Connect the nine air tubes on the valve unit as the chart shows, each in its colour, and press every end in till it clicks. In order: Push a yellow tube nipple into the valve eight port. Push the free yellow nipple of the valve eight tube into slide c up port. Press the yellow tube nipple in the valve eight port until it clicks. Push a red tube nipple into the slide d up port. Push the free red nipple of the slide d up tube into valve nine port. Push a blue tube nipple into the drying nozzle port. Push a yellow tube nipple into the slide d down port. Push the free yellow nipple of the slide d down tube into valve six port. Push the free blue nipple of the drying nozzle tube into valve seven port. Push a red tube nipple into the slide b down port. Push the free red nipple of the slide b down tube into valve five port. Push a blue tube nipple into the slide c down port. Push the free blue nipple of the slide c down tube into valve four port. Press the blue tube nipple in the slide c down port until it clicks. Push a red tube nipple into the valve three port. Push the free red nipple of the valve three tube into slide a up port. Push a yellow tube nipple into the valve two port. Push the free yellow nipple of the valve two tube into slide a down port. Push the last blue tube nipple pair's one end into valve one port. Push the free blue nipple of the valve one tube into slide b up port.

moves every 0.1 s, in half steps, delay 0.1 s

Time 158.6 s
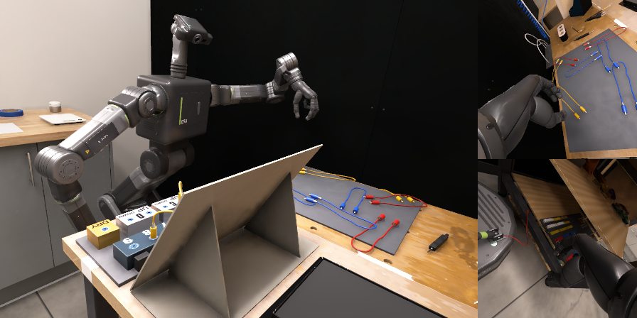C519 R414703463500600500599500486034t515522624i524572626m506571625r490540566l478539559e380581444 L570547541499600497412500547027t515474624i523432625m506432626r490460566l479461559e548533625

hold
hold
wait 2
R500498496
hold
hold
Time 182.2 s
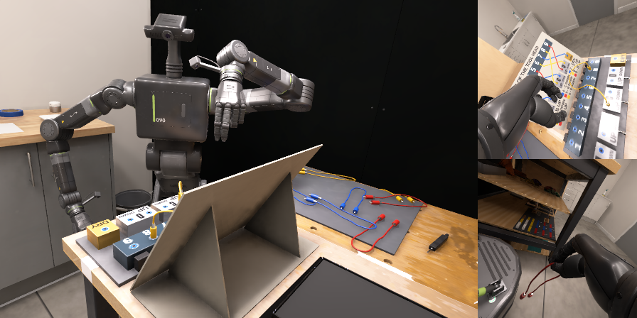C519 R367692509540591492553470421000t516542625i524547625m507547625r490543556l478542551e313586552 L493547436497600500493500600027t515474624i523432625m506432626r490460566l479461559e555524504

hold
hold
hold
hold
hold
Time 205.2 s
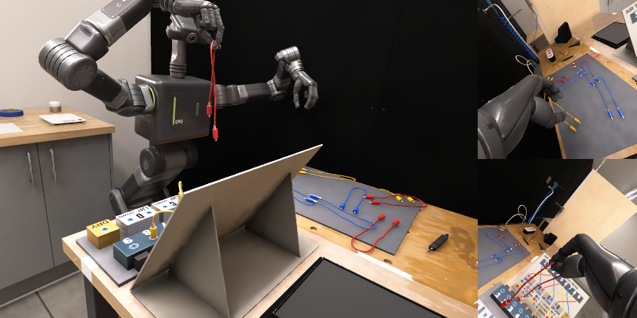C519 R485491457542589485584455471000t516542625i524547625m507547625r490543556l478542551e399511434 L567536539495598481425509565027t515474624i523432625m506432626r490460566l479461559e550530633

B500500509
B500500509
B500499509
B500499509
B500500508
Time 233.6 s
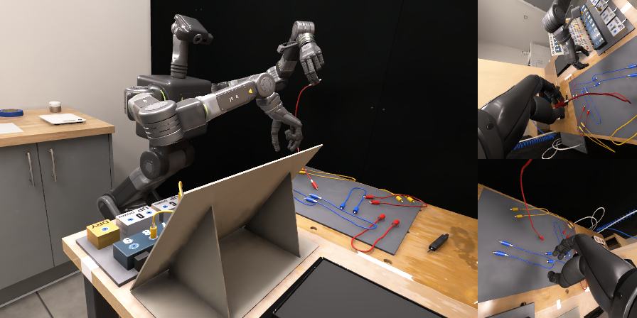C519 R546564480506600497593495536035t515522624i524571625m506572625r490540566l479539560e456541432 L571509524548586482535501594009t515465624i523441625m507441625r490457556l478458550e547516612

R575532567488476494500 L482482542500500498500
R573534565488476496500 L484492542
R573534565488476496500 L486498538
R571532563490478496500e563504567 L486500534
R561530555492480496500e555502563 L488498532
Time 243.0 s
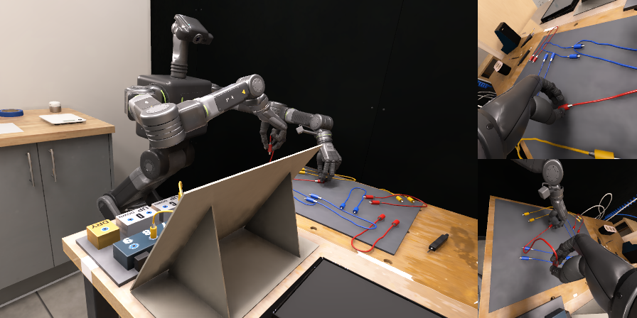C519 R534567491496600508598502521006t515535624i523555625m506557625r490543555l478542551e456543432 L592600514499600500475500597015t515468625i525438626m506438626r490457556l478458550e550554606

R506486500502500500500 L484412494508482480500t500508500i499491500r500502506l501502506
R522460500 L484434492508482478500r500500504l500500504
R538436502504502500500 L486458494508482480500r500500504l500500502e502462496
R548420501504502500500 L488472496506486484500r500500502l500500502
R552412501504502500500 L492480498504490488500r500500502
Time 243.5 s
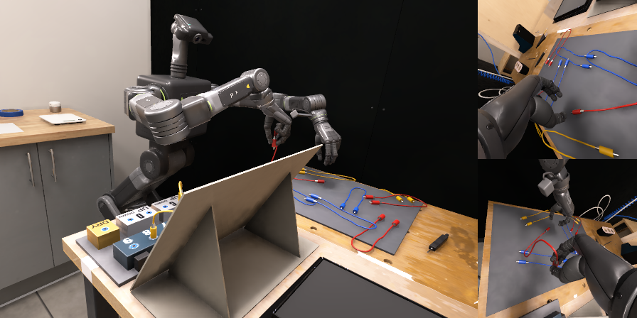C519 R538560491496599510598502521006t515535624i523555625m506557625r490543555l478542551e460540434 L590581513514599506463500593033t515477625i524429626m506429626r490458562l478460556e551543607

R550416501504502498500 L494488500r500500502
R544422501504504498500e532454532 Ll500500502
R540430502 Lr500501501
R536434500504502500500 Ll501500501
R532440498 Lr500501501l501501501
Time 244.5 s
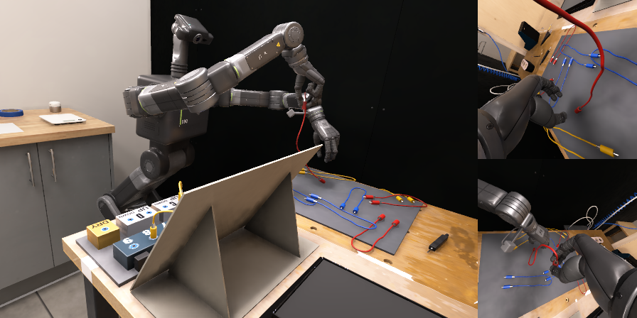C519 R558527489497599516598500518006t515535624i523555625m506557625r490543555l478542551e475521449 L589579513519598508458500591034t515478625i524428626m506429626r490460566l479461560e551540607

R482484472
R478494472
R476498474
R478500478
R480498480 L498498500
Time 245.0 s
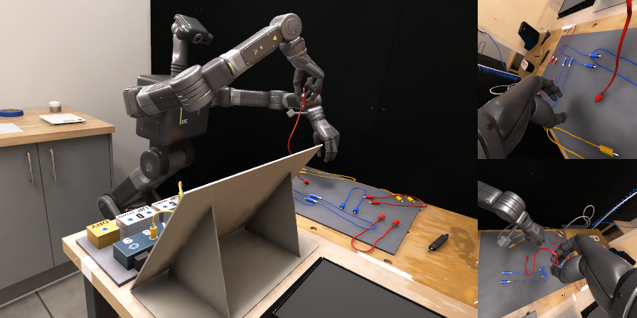C519 R554524483497599517598500517006t515535624i523555625m506557625r490543555l478542551e471520446 L589579513519598508459500591034t515478625i524428626m506429626r490460566l479461560e551540607

R484498484
Ri499495498
hold
hold
hold
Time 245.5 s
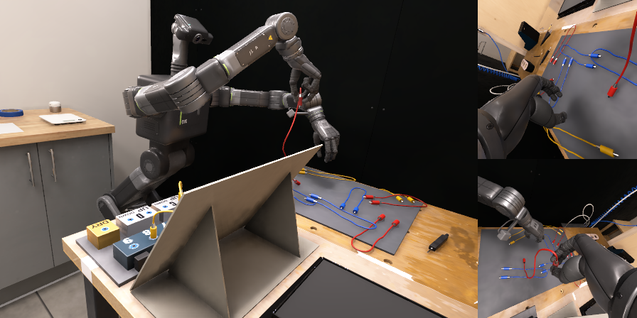C519 R551524479497599517598500517006t515535624i523555625m506557625r490543555l478542551e469521444 L589579513519598508458500591034t515478625i524428626m506429626r490460566l479461560e551540607

hold
hold
R498496502 L498498502
hold
hold
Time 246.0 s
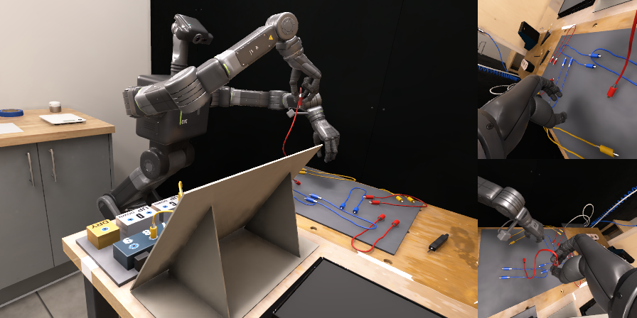C519 R551524480497599517598500518006t515535624i523555625m506557625r490543555l478542551e469521444 L589579513519598508459500591034t515478625i524428626m506429626r490460566l479461560e551540607

hold
hold
hold
hold
hold
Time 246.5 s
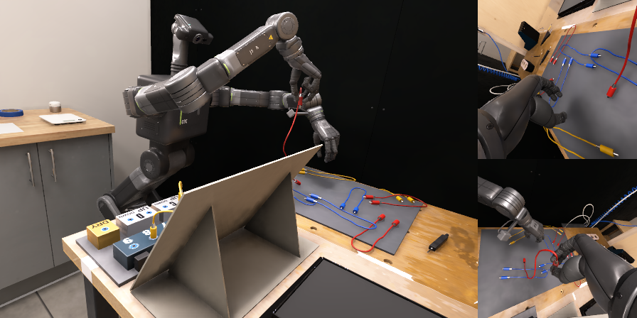C519 R551524480497599517598500518006t515535624i523555625m506557625r490543555l478542551e469521444 L589579513519598508459500591034t515478625i524428626m506429626r490460566l479461560e551540607

hold
hold
hold
hold
L472508490504494500500
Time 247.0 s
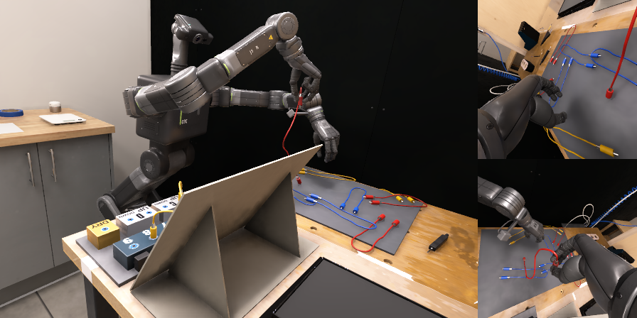C519 R551524480497599517598500518006t515535624i523555625m506557625r490543555l478542551e469521444 L589579513519598508459500591034t515478625i524428626m506429626r490460566l479461560e551540607

L444520479508486502500
L422530467512482502500
R496498500t501512497i499496499m499492496 L420534465514480502500
L428538471510484502500
L444540479508488500500
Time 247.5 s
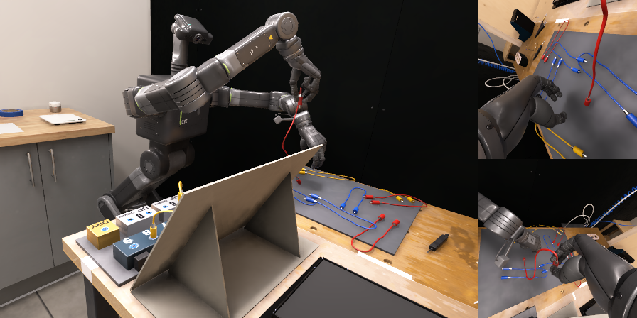C519 R551524480497599517598500518006t515535624i523555625m506557625r490543555l478542551e469521444 L574586507516597518447493585034t515478625i524428626m506429626r490460566l479461560e551541600

L464542488504492500500e498512476
L480536494
Rt500510496m500493496 L492522500
hold
hold
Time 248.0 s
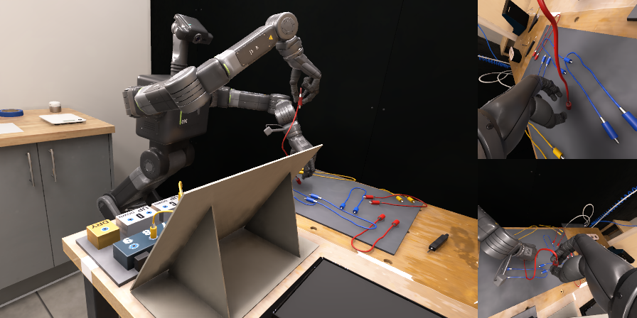C519 R551524480497599517598500518006t515535624i523555626m506557625r490543555l478542551e469521444 L567594505515597521443491582034t515478625i524428626m506429626r490460566l479461560e551544594

hold
L496498502492502506500t500497499i500502499m500502499
L496502504484504510500t500498500i500502500
L494504506480504514500m500501500
L494504506478504516500i500501500
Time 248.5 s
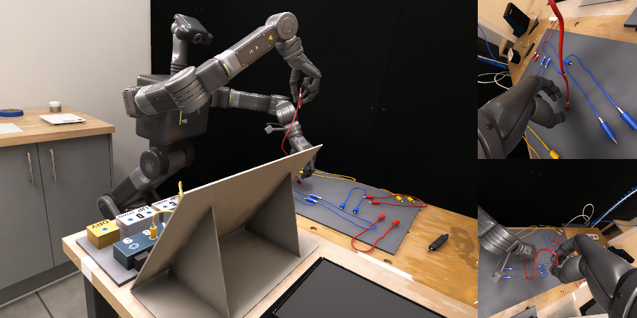C519 R551524480497599517598500517006t515535624i523555625m506557624r490543555l478542551e469521444 L567595505510598514445494583030t515476624i524430626m506431625r490460566l479461560e551545597

L494506506478504516500
L494510506482504512500
L496518504488502508500
L496524500
Rt499511496i499495498m500494497 L498518500498500502500
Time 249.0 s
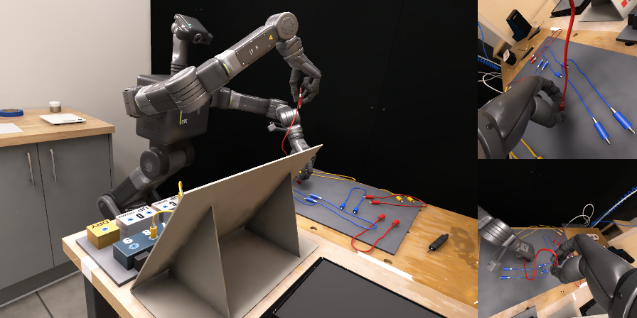C519 R551524480497599517598500517006t515535624i523555625m506557624r490543555l478542551e469521444 L565598506500600500448500585030t515476625i524431625m506430625r490460566l479461560e551551605

hold
hold
Lt500496500i500502500m500503500
Lt500494500i500505500m500505500
Lt500494500m500505500
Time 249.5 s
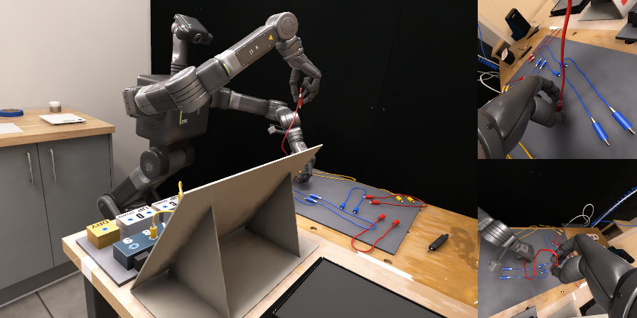C519 R551524480497599517598500518006t514535623i523555625m506557624r490543555l478542551e469521444 L565600505499600499448500585027t515474625i524432625m506432626r490460566l479461560e551553606

Lt500495500i500505500m500505500
Lt500495500i500505500m500505500
Lt500495500i500505500m500505500
Lt500495500i500505500m500506500
Lt500498500i500501500m500501500
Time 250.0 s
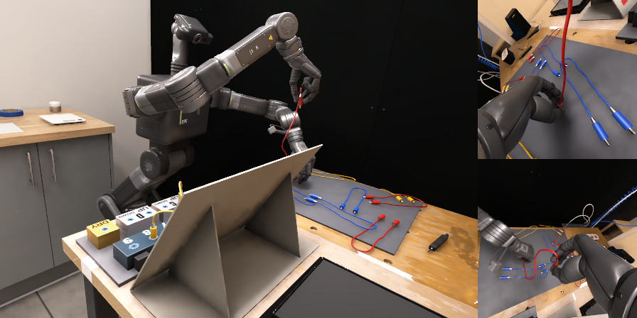C519 R551524480497599517598500518006t514535623i523555625m506557624r490543555l478542551e469521444 L565600505499600499448500585010t515466625i524440625m506440626r490460566l479461560e551553606

Lt501493498i499502499m500503498r500500499l500500499
Lt501488495i499504498m500505497r500500497l501500497
Lt501488495i499506498m500506497
Lt500488496r500500497l501500497
Li499507498m500507497r500500497l501500497
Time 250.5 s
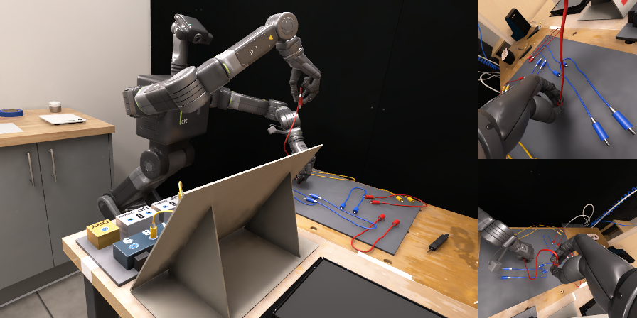C519 R551524480497599517598500518006t514535623i523555625m506557624r490543555l478542551e469521444 L565600505499600499448500585006t516463624i524441625m506441625r490460563l479461557e551553606

Lt500491497i499506498m500506498r500500497
Lt500493497i499504498m500504498r500500497l500500498
Lr500500497l500500498
Li499503499l500499498
Lr500499498l500499498
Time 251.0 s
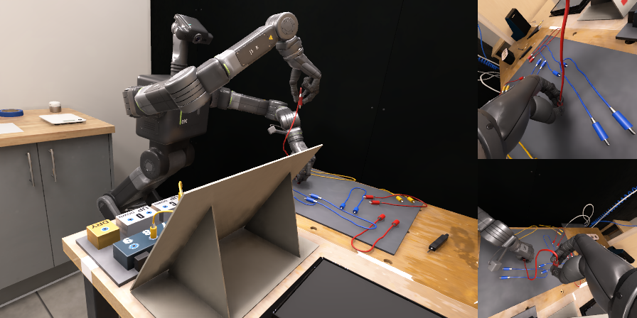C519 R551524480497599517598500518006t514535623i523555625m506557624r490543555l478542551e469521444 L565600505499600499448500585007t515463624i523442624m507442625r490460559l479461553e551553606

R488502500498502500500 L498480502
R472512500494504500500e478502482 L498446502e502492500
R454520501488506498500 L492414508500500498500t500492498r499499499l500499499e506454506
R442524501486506498500 L480400522502500496500e504438516
R434528501484506498500 L470394538504500494500e500436528
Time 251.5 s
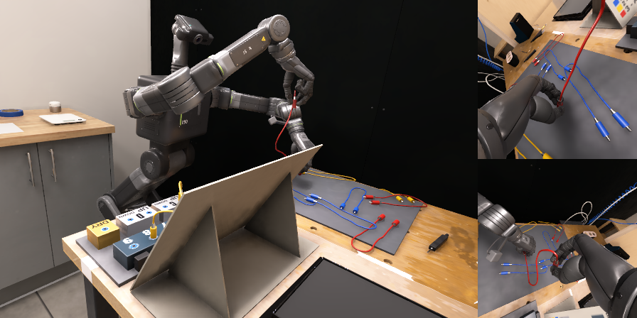C519 R546527480498599511599500514006t514535623i523555625m506557624r490543555l478542551e465521441 L565589507500600499448501585007t515463624i523442625m507441625r490459557l479459551e551549606

R432532503482506498500 L463398548504500494500t500491497i499505498m499505498r500499499l500499500e496444532
R434534503480508498500 L461404554506500492500t500489497m499506498e496450534
R434532503482508500500 L459406558506500492500t500488496i499506498r500498499e492448532
R438530503484506500500 L457410561508500492500
R444524501484506498500 L457406561508500492500m500506497
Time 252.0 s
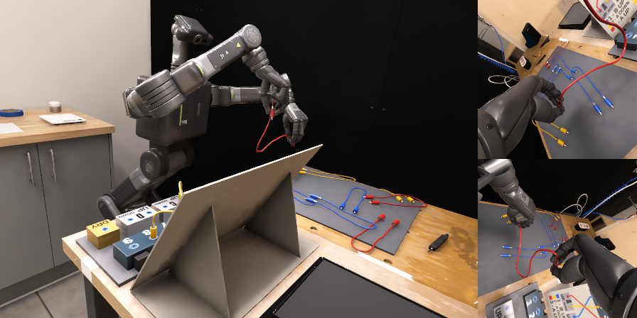C519 R529535479500600495600500508006t514535623i523555625m506557624r490543555l478542551e454524433 L556564520507600503448501585006t515463624i523442625m506442625r490457556l478458551e550535615

R450524501486504500500 L459414556508500492500
R458518500488504500500 L465422548506500494500
R466516502490504500500 L470436540504500494500
R472514502492504500500 L476450532504500496500
R478508500494502500500t501511497i499495498 L482468522
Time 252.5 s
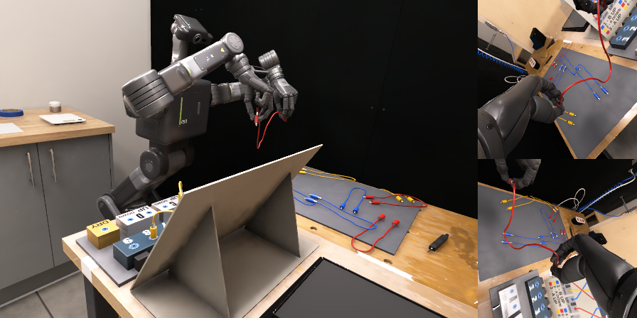C519 R518541479501599484600500504006t514535623i523555625m506557624r490543555l478542551e448524430 L547545532514599508448501585006t515463624i523442625m506442625r490457556l478458551e547523621

R488502500
L496494502
hold
hold
hold
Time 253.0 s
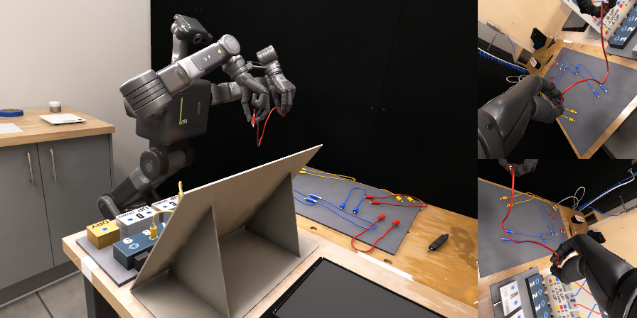C519 R516542479501598482600500503006t515535624i523554625m506557624r490543555l478542551e447524429 L546542534514599509448500585006t515463624i523442625m506442625r490457556l478458551e547521622

B500499500
B499494499
B498487496
B497478494
L492496494502500498500 B496469492
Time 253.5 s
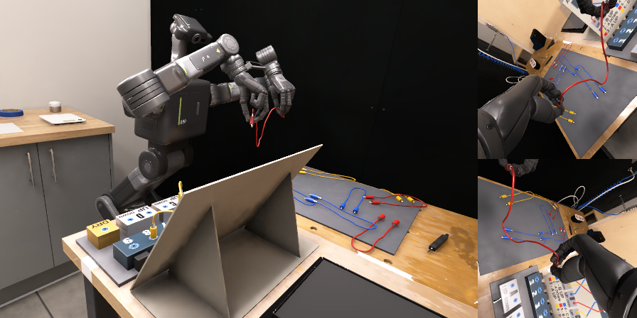C519 R514542477500598482600500503006t515535624i523554625m506557624r490543555l478542551e445524427 L544542532514599508448500586006t515463624i523442625m506442625r490457556l478458551e545521620

B495460490
B494453487
B493447486
L498498500 B492442485
B491437483
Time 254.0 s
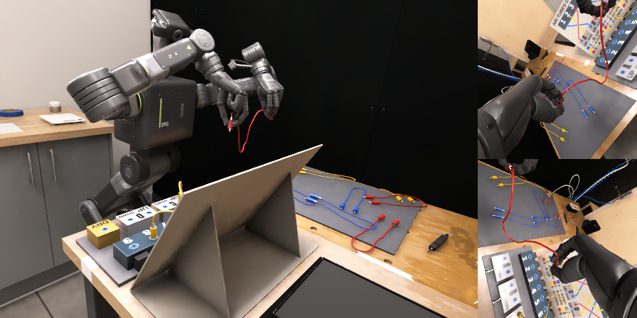C519 R497542454500598482600500499006t515535624i523554625m506557624r490543555l478542551e427524410 L529542508515599508452500588006t515463624i523442625m506442625r490457556l478458551e535521598

B490434482
B490432481
R496498500 B490430481
B490430481
B491432482
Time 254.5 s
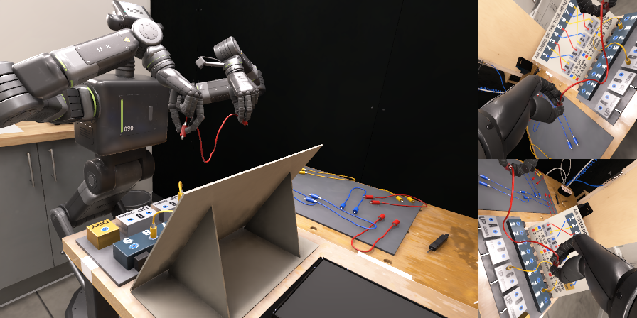C519 R468542422498598482600500492006t515535624i523554625m506557624r490543555l478542551e396524383 L504542473515599507458500591006t515463624i523442625m506442625r490457556l478458551e517521564

B491434483
B491438484
B492443485
B493448486
B494454488
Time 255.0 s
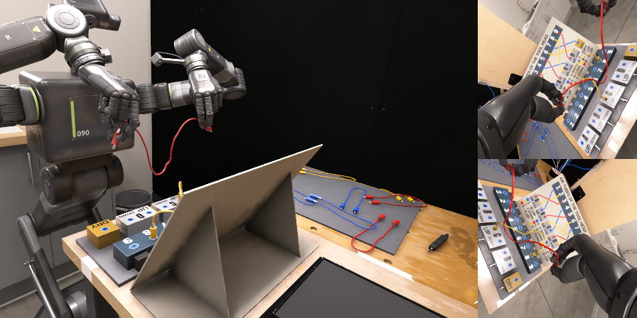C519 R440542393498598483599500486006t515535624i523554625m506557624r490543555l478542551e365524359 L479542443516598507463500593006t515463624i523442625m506442625r490457556l478458551e497521532

B495462490
B496469492
B497478494
B498487496
hold
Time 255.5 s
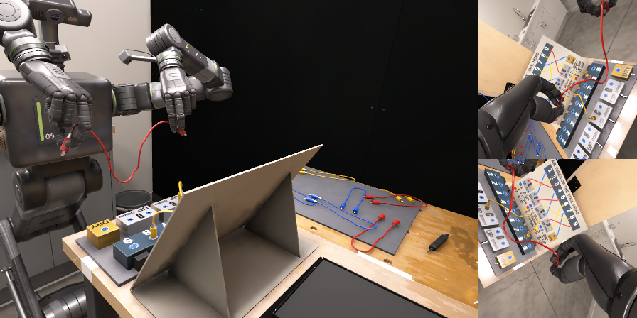C519 R425542379497598483599500483006t515535624i523554625m506557624r490543555l478542551e348524346 L465542428516598506466500594006t515463624i523442625m506442625r490457556l478458551e485521515

hold
hold
hold
hold
hold
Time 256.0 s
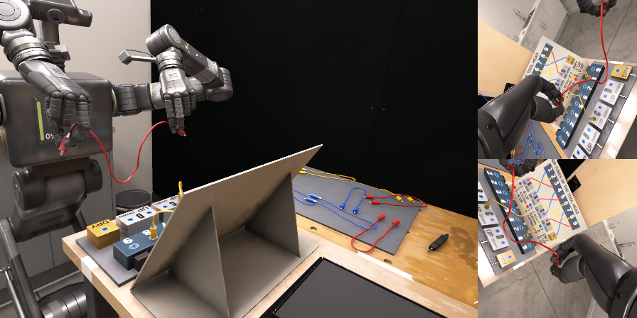C519 R425542380497598483598500483006t515535624i523554625m506557624r490543555l478542551e346524345 L465542428516599506466500594006t515463624i523442625m506442625r490457556l478458551e484521513

hold
hold
R508508490498496492500 L496512478496500510500
R516518476498492482500 L491526452492500520500
R522528462498490476500 L487540430490500528500
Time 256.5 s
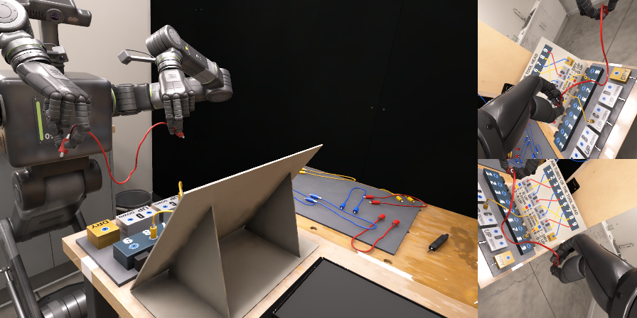C519 R426543378501598482599497484006t515535624i523554625m506557624r490543555l478542551e345525345 L464544425512599504466500594006t515463624i523442625m506442625r490457556l478458551e484522513

R525530456498488472500 L485544422488500532500
R529532456496488470500 L483548418486500534500
R530532458496488470500 L485548420486500532500
R530534458496488468500 L485550420486500534500
R529534456498486468500 L487552420486498534500t499489496e498550458
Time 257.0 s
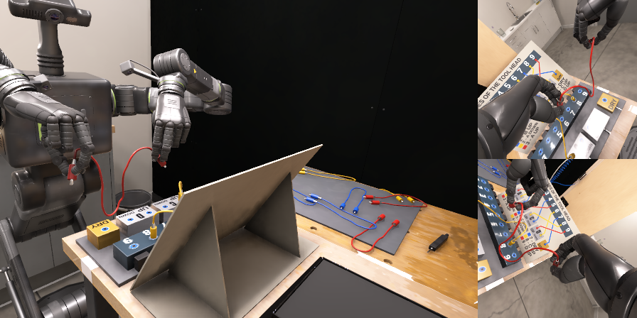C519 R434551367526595481596473495006t515535624i523554625m506557624r490543555l478542551e334538342 L460556404484599495467499594006t515463624i523442625m506442625r490457556l478458551e485532501

R529534456498486470500 L485556422486498532500
R527534456496488470500 L485560424486500532500
R528536458496488470500 L487570432486500528500
R528532462498488472500 L491574444488498524500
R526526466498490476500 L494574468492498514500
